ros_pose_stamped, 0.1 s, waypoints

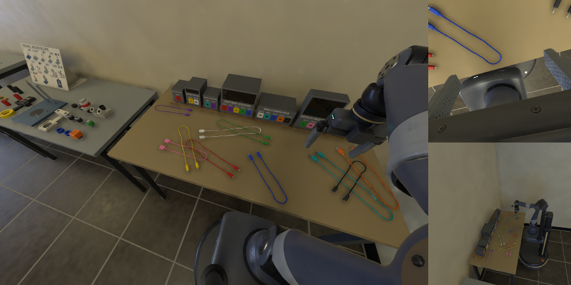R 349 -74 265, 0 0 -100, 0 -100 0, 110. Base. Camera 11 177 608, 58 19 -79, 31 -95 0
pose: {position: {x: 0.3490, y: -0.0738, z: 0.2651}, orientation: {x: 1.000, y: 0.000, z: 0.000, w: 0.000}}
gripper: {position: 0.1100}
base: {forward: 0.0000, left: 0.0000, turn_left: 0.000}

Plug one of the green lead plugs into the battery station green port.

pose: {position: {x: 0.3494, y: -0.0743, z: 0.2567}, orientation: {x: 1.000, y: 0.000, z: 0.000, w: 0.000}}
base: {forward: 0.0007, left: 0.0000, turn_left: 0.001}
